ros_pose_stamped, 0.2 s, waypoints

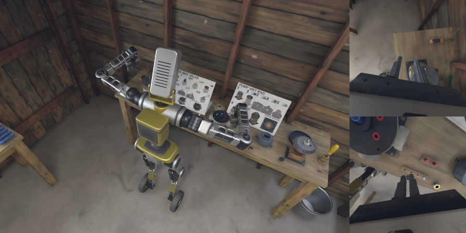R 407 -404 126, 0 0 -100, 62 -79 0, 9. L 380 531 313, 12 36 -93, 95 -32 0, 32. Base. Camera -701 -493 1352, 58 32 -75, 50 -86 2
right_pose: {position: {x: 0.4065, y: -0.4043, z: 0.1260}, orientation: {x: -0.945, y: -0.326, z: 0.000, w: 0.002}}
right_gripper: {position: 0.0095}
left_pose: {position: {x: 0.3803, y: 0.5310, z: 0.3134}, orientation: {x: -0.797, y: -0.573, z: -0.155, w: 0.112}}
left_gripper: {position: 0.0319}
base: {forward: 0.0000, left: 0.0000, turn_left: 0.000}

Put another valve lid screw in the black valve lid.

right_pose: {position: {x: 0.4127, y: -0.3870, z: 0.1360}, orientation: {x: -0.848, y: -0.530, z: 0.001, w: 0.001}}
right_gripper: {position: 0.0005}
left_pose: {position: {x: 0.3802, y: 0.5310, z: 0.3134}, orientation: {x: -0.797, y: -0.573, z: -0.155, w: 0.112}}
